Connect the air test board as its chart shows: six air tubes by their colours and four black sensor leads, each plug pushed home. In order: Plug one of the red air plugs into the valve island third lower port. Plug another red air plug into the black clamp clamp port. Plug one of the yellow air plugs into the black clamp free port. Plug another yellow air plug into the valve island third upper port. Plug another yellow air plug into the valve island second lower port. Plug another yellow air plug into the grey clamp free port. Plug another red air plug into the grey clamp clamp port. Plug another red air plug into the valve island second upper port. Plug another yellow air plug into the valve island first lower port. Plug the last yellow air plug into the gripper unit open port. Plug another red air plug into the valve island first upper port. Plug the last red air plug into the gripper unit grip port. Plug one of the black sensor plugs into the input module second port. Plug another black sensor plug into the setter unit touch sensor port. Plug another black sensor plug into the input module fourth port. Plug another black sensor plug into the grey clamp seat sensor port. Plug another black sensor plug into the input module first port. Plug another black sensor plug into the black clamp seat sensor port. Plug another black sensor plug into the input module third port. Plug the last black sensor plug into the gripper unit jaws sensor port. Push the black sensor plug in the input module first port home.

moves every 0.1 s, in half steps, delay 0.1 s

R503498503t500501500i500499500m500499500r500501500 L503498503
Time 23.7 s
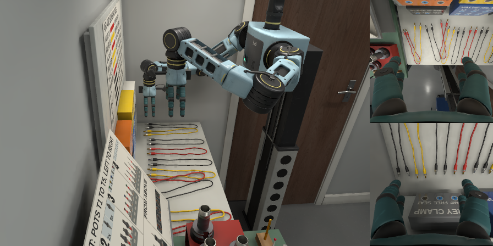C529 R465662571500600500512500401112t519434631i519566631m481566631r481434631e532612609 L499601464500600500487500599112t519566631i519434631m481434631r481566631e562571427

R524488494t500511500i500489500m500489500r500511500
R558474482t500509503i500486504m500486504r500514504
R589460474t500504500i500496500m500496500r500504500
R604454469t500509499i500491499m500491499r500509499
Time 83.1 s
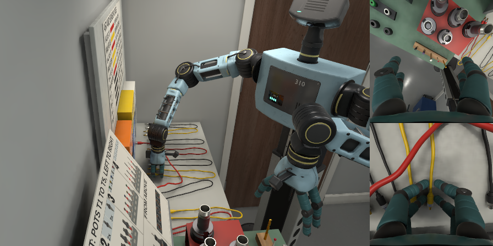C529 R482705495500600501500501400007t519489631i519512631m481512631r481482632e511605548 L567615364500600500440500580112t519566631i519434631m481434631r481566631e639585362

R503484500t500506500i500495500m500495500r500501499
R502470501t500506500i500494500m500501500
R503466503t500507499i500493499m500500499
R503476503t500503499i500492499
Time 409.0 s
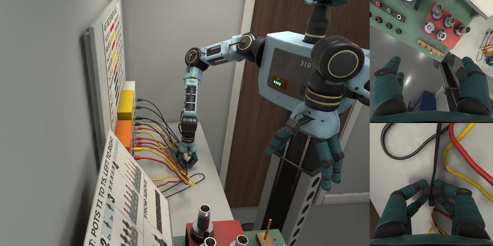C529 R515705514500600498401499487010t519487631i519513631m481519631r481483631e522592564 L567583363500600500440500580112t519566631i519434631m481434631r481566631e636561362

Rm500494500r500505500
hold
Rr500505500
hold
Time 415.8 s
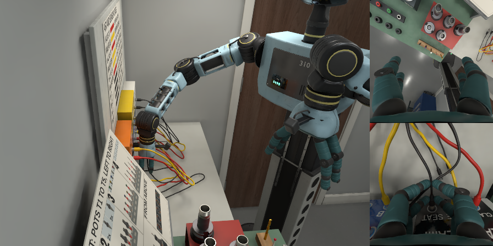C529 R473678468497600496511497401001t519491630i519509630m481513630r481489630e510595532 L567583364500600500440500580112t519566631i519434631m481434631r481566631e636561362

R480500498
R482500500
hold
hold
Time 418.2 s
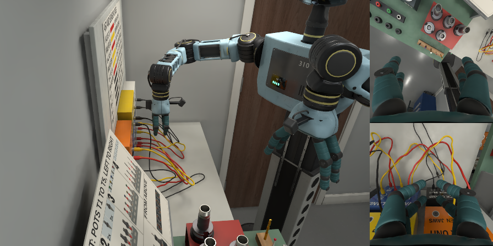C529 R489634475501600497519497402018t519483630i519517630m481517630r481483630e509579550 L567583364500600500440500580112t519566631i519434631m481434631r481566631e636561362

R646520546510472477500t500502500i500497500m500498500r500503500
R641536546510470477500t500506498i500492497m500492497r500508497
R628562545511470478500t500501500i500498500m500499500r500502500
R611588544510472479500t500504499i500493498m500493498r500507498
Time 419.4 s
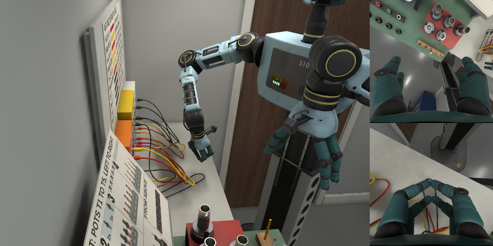C529 R533681494526595517556500417000t519491630i519506630m481508629r481493630e515593553 L567583364500600500440500580112t519566631i519434631m481434631r481566631e636561362

R503572503t500504498i500493497m500492497r500508497
Rt500499500i500499500m500499500r500501500
Rt500499501i500504501m500502501r500497501
Ri500505502
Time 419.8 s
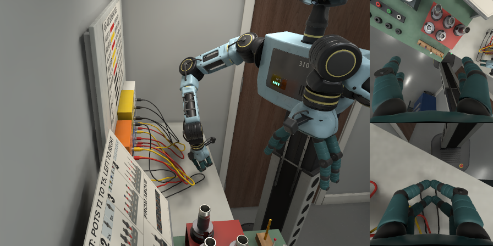C529 R533693494526595518556500417000t519491630i519506630m481508630r481493630e516599549 L567583364500600500440500580112t519566631i519434631m481434631r481566631e636561362

Rm500502501r500497501
hold
R500510503
R496526507
R495540512
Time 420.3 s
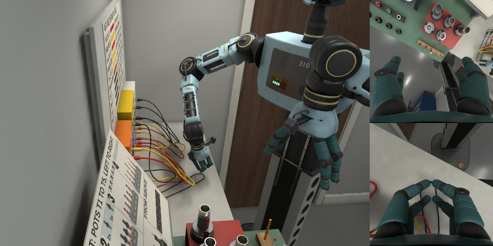C529 R533693494525595517556500417003t519490631i519509631m481509631r481491631e516599549 L567583364500600500440500580112t519566631i519434631m481434631r481566631e636561362

R495546512
R498544509
R498540506
R508530509
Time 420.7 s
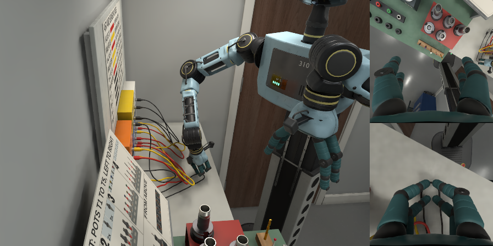C529 R532701496526595518556500417003t519490631i519509631m481509631r481491631e518602547 L567583364500600500440500580112t519566631i519434631m481434631r481566631e636561362

R525516517
R540506527
R551504536
R554502539m500501501
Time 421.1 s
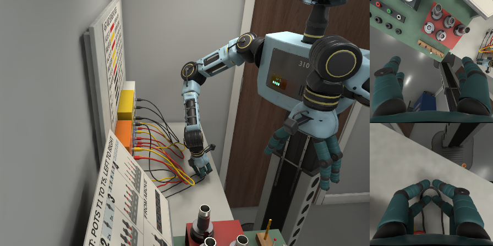C529 R536704498525595517556500417003t519490631i519509631m481509630r481492630e519603549 L567583363500600500440500580112t519566631i519434631m481434631r481566631e636561362

R554502539r500498501
R553502536r500497501
R553502536m500502501
R552502538
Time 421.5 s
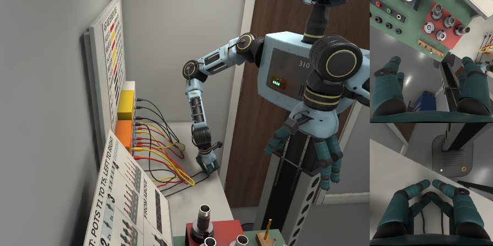C529 R544704504525595517556500417003t519490631i519509631m481508630r481492630e521602553 L567583364500600500440500580112t519566631i519434631m481434631r481566631e636561362

R552502540m500503502
R551502542501498498500r500497502
R548502545501496498500
R547508549501494498500m500504502e508496515
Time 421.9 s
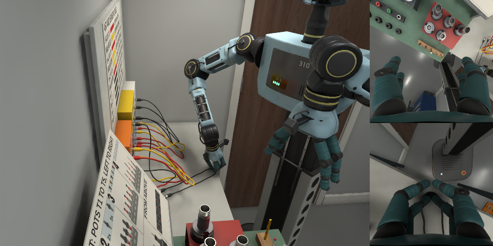C529 R552704510525595517557500418003t519490631i519509631m481508631r481491631e522602557 L567583363500600500440500580112t519566631i519434631m481434631r481566631e636561362

R548518558501492498500e508496515
R545522566501490498500m500501500r500496502
R540516570501488498500m500499499
R533508574501486498500
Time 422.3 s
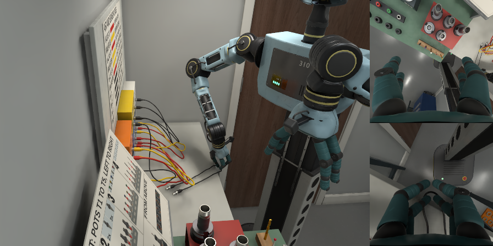C529 R559706519524595518560500420003t519490631i519509631m481511632r481491631e524601560 L567583363500600500440500580112t519566631i519434631m481434631r481566631e636561362

R528504575500484500500
R522502578500484500500r500501499
R518502577500482500500
R514504578500482500500
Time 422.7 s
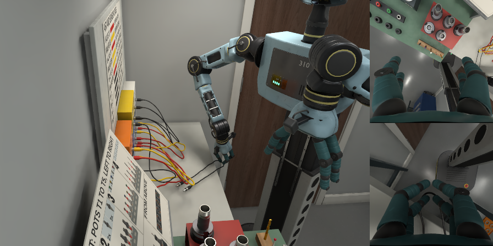C529 R564707531523595521567500426003t519490631i519509631m481510631r481489632e526598565 L567583364500600500440500580112t519566631i519434631m481434631r481566631e636561362

R511506579500480500500
R512508580500482500500
R510510580500482500500
R512512580500484500500
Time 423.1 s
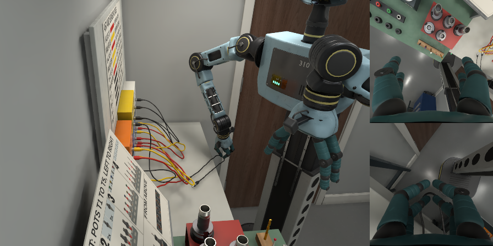C529 R566708545520595523575500434003t519490631i519509631m481510631r481490631e528595569 L567583364500600500440500580112t519566631i519434631m481434631r481566631e636561362

R511514579500484500500
R512518580500484500500
R511522579502486501500
R507516559502488501500
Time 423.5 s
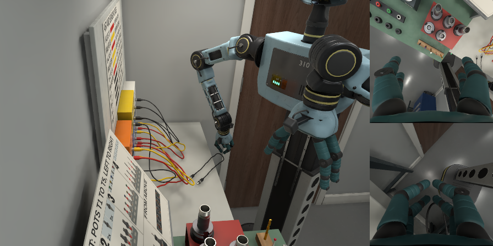C529 R568711559518595525581500442003t519490631i519509631m481510631r481490631e529593572 L567583364500600500440500580112t519566631i519434631m481434631r481566631e636561362

R500500527
R490474496
R483444474
R478420462
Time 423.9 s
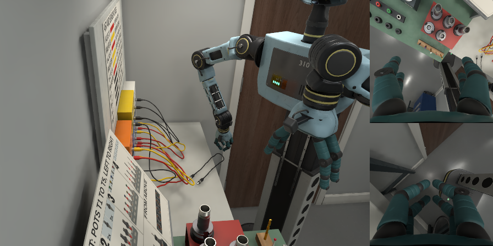C529 R567710565516595526584500446003t519490631i519509631m481510631r481490631e530590574 L567583364500600500440500580112t519566631i519434631m481434631r481566631e636561362

R473402455
R475414459
R486446474
hold
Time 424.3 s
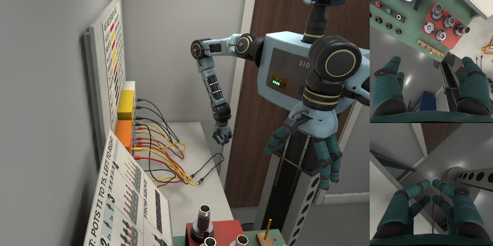C529 R562696558516595526584501446003t519490631i519509631m481510631r481490631e529579577 L567583364500600500440500580112t519566631i519434631m481434631r481566631e636561362

hold
hold
hold
R473496455495502503500t500489500i500511500m500511500r500489500
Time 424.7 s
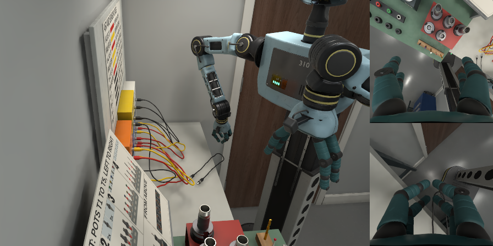C529 R562694557516595526584501446003t519490631i519509631m481510631r481490631e529578578 L567583364500600500440500580112t519566631i519434631m481434631r481566631e636561362

R446490413489502506500
R426488382486502509500
R421488375486502509500
R422492376486504509500
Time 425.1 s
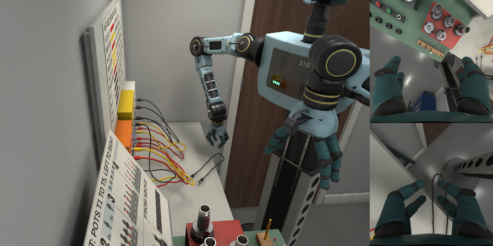C529 R553693543513597521584501445023t519480631i519519631m481520631r481480631e528580576 L567583364500600500440500580112t519566631i519434631m481434631r481566631e636561362

R426494382486504509500
R429500387486504509500e472532459
R432502393486502509500
R434506397486502509500
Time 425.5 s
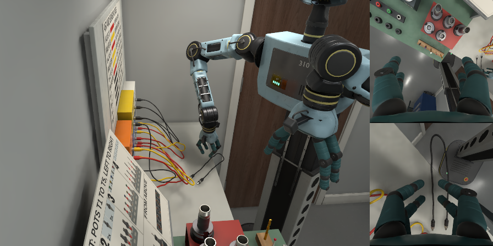C529 R538692520508599512582500443025t519479631i519520631m481521631r481479631e522587568 L567583364500600500440500580112t519566631i519434631m481434631r481566631e636561362

R437510399488502508500
R438510401488502508500
R443510407488502508500
R460506436
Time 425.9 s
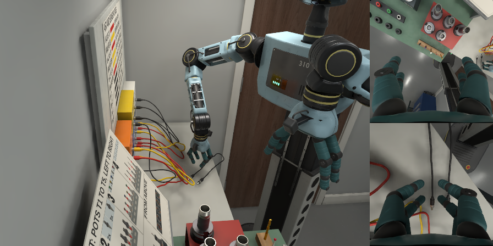C529 R527694502504600505582500442025t519479631i519520631m481521631r481479631e519593560 L567583364500600500440500580112t519566631i519434631m481434631r481566631e636561362

hold
L503498503
hold
hold
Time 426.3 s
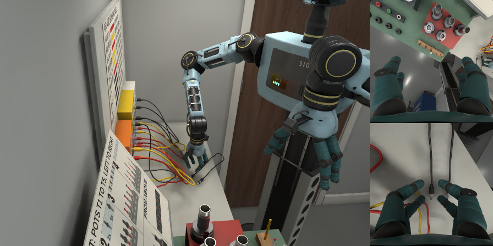C529 R524695498503600503581500442025t519479631i519520631m481521631r481479631e518594558 L567583364500600500440500580112t519566631i519434631m481434631r481566631e636561362

hold
R501522498500502500500
R501542498500506500500
R503552500
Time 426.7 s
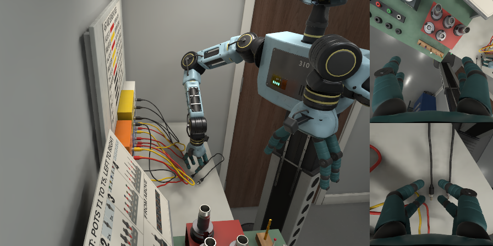C529 R524698498503600503581500441025t519479631i519520631m481521631r481479631e518596556 L567583364500600500440500580112t519566631i519434631m481434631r481566631e636561362

R503548503499504502500
R503542503
R503534503
R503522503
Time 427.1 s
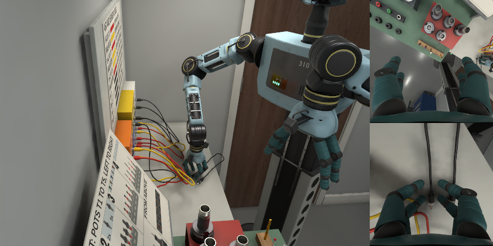C529 R525705498502600503580500439025t519479631i519520631m481520631r481479631e519600554 L567583364500600500440500580112t519566631i519434631m481434631r481566631e636561362

hold
hold
R500514503r500501501
hold
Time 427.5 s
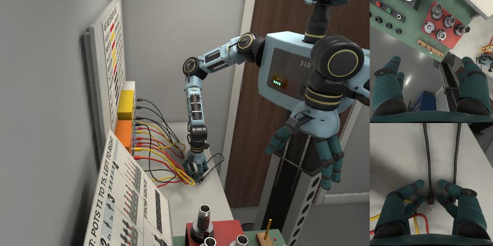C529 R525706498501600502579500439025t519479631i519520631m481520630r481478630e520600554 L567583364500600500440500580112t519566631i519434631m481434631r481566631e636561362

Rm500502501r500502501
hold
Ri500501500
R500512503t500510500i500495500m500492501r500511501
Rm500491501r500510501
Rt500505500
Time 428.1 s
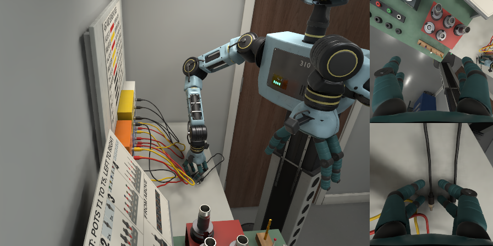C529 R525705498501600502579501439016t519486631i519518631m481518631r481480632e520600554 L567583364500600500440500580112t519566631i519434631m481434631r481566631e636561362

Rt500503500i500495500m500494500r500507499
Ri500495500m500496500r500507499
Rr500507499
Ri500497500
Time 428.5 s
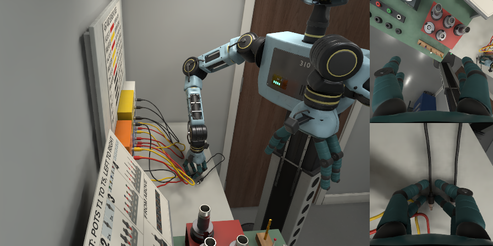C529 R524705498500600502579501439009t519488631i519513631m481514631r481481632e520600554 L567583364500600500440500580112t519566631i519434631m481434631r481566631e636561362

hold
Rm500498500
hold
Rt500503499i500496498m500496498r500506498
Rt500507497i500490496m500489496r500512496
Rt500511496i500484493m500483493r500518493
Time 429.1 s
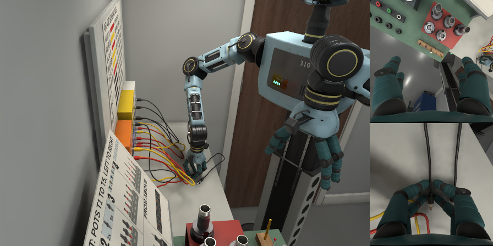C529 R524705498500600502579501439005t519489631i519511631m481513631r481482631e520600554 L567583364500600500440500580112t519566631i519434631m481434631r481566631e636561362

Rt500511495i500484492m500483492r500520492
Rt500510495
hold
R504508501
R504504501
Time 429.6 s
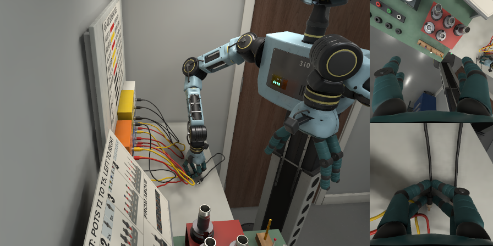C529 R524706498501600502579501439000t519492630i519507630m481509629r481484629e520600554 L567583364500600500440500580112t519566631i519434631m481434631r481566631e636561362

R504500501
R504494501i500485492
R504482501
R504468501
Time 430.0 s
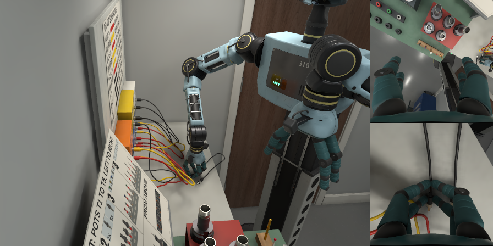C529 R525705498502600503579500439000t519492630i519507629m481509629r481485630e519600554 L567583364500600500440500580112t519566631i519434631m481434631r481566631e636561362

R502466501
R502478501
hold
hold
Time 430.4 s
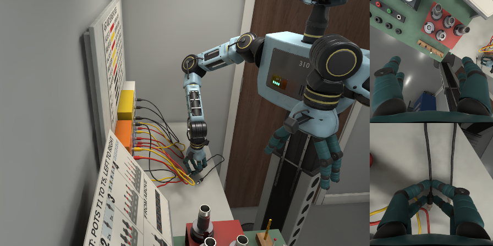C529 R525701498502600503580500439000t519492630i519507629m481509629r481485630e519597556 L567583364500600500440500580112t519566631i519434631m481434631r481566631e636561362

hold
hold
R505458510500502500500t500509496i500486493m500485493r500517493
R508418518499506502500t500508496i500487494m500486494r500516494
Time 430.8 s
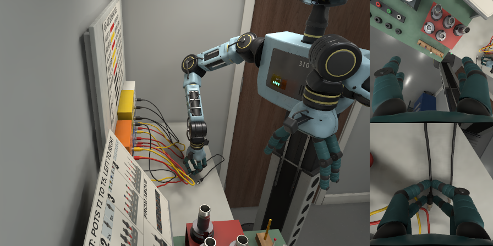C529 R525699498502600503579500439000t519492630i519507629m481509630r481485630e519596557 L567583364500600500440500580112t519566631i519434631m481434631r481566631e636561362

R503386527499510502500t500507497i500488495m500487495r500515495
R496376531499514502500i500489495m500488495r500514495
R481370537499520502500r500513495
R469368542500524500500
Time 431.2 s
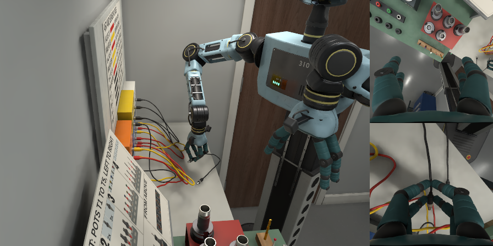C529 R525681502501600502575500434000t519492630i519507630m481510630r481485630e520587565 L567583364500600500440500580112t519566631i519434631m481434631r481566631e636561362

R455366546500530500500t500507497m500488495
R444366546500534500500i500490495
R434370545500540500500r500512495
R422376543499544502500
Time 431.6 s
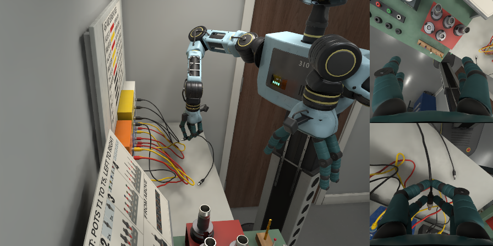C529 R515656511501600501560500420000t519492630i519507630m481510630r481485630e527567578 L567583364500600500440500580112t519566631i519434631m481434631r481566631e636561362

R408386539499550502500
R394398532499552502500i500490496
R387420523499550502500
R386442515499542502500m500489495
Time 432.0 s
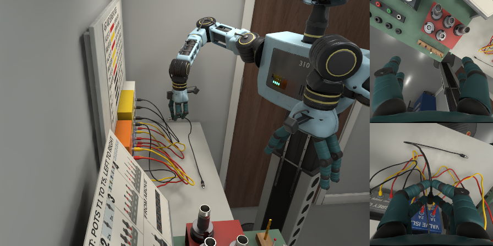C529 R500639516500600500537500407000t519492630i519507630m481510630r481485630e532561581 L567583364500600500440500580112t519566631i519434631m481434631r481566631e636561362

R391468506500530503500
R402490499500520503500
R416502496
R430508495500506503500
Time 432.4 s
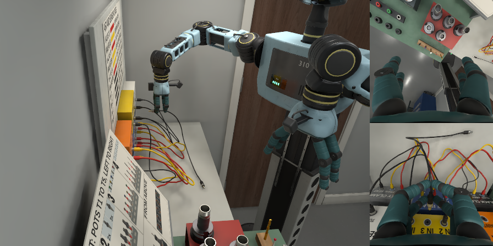C529 R481635517500600500520500402000t519492630i519507630m481510630r481486630e528564578 L566583364500600500440500580112t519566631i519434631m481434631r481566631e636561362

R444508494
R456508493
R471504496
hold
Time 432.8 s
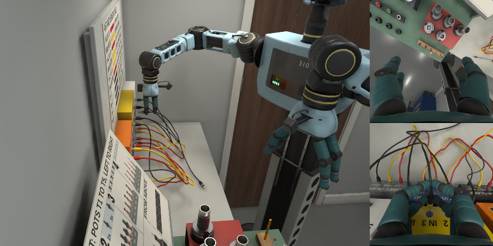C529 R471636516500600500519500402000t519492630i519507630m481510630r481486630e522568573 L567583364500600500440500580112t519566631i519434631m481434631r481566631e636561362

hold
hold
hold
R500498500
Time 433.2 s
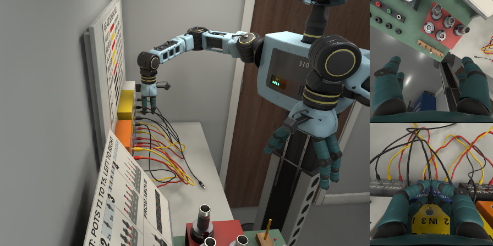C529 R470636516499600500519500402000t519492630i519507630m481510630r481486630e522569572 L567583364500600500440500580112t519566631i519434631m481434631r481566631e636561362

R496498499500498500500
R492496501501496498500
R490496499500494497500
R490496499
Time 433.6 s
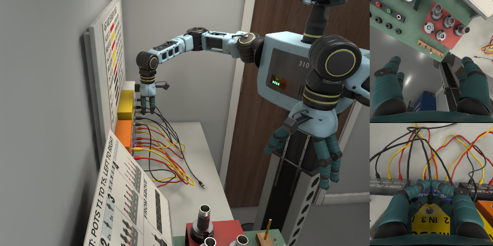C529 R469636516499600500520500402000t519492630i519507630m481510630r481486630e521570572 L567583364500600500440500580112t519566631i519434631m481434631r481566631e636561362

R490500499
R490502499
R490502499e488498489
R493500499e491498489
